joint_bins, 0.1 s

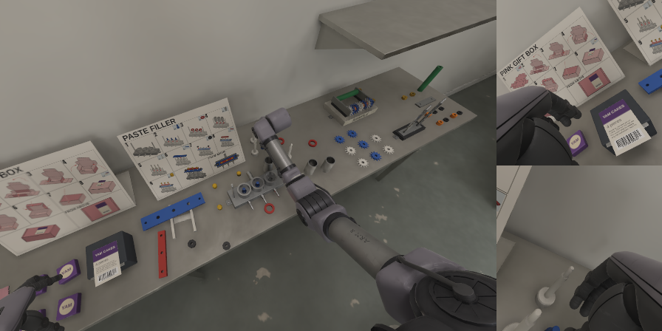R joints 37 13 65 -1 -66 20, 664 -424 98, 0 1 -100, 91 -41 0, 21, tips 15 29 124, 22 65 125, 5 65 125, -11 40 66, -27 38 60. L joints 2 39 134 31 -92 26, 443 358 216, 0 0 -100, -100 0 0, 96, tips 15 12 123, 26 -105 124, 5 -106 125, -16 -106 122, -40 -102 103. Torso joints 527. Base. Head -34 58. Camera 217 -39 776, 44 -30 -85, -56 -83 0

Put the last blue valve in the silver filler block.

129 127 123 126 132 130 57 128 128 128 128 128 128 128 128 128 128 128 128 128 128 128 128 128 128 128 128 128 255 128 128 128 128 128 128 128 128 128 128 128 128 128 128 128 128 128 128 128 128 128
